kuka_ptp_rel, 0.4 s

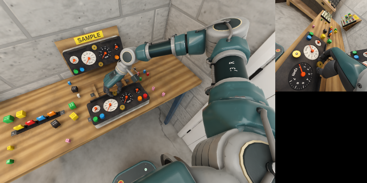R joints 93 48 -115 100 119 -40 -53, 493 -81 66, 0 -1 -100, 7 100 -1, 18, tips 15 32 124, 24 65 125, 7 64 125, -10 43 56, -22 42 51. Torso joints 732. Base. Camera 118 -35 592, 52 -24 -82, -43 -90 0

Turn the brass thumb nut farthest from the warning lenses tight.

PTP_REL {A1 14.99, A2 -4.94, A3 -21.19, A4 8.11, A5 -19.05, A6 20.35, A7 41.21}
GRIP(3.3)
